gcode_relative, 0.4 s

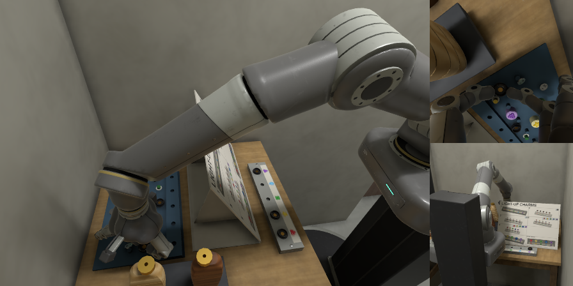R 737 172 857, 5 -2 -100, 93 -37 5, 21, tips 0 -24 158, 30 117 164, 0 20 160, -30 115 165. Base. Camera 561 451 1451, 2 -77 -64, -100 -5 4

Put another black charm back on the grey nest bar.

G91 G1 X0.0 Y0.1 Z10.3 A0.0 B0.0 C0.0 S5.7
M100 (thumb) 0.0 0.9 -0.2
M100 (index) 0.0 -9.6 6.0
M100 (middle) 0.0 -1.1 0.6
M100 (ring) 0.0 -7.0 4.8
